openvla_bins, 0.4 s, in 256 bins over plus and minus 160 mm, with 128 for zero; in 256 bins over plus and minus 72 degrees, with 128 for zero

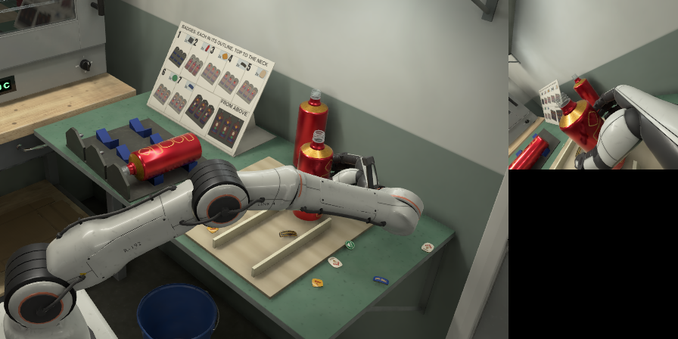R 156 10 1493, -82 -1 57, 52 -44 74, 102, tips 21 4 177, 30 127 178, 6 128 178, -17 128 172, -39 129 154. Base. Camera 949, 7 -83 -55

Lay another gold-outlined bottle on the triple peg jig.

129 136 134 135 114 133 173 128 134 128 128 124 128 128 127 128 128 126 128 128 126 128 128 128 128
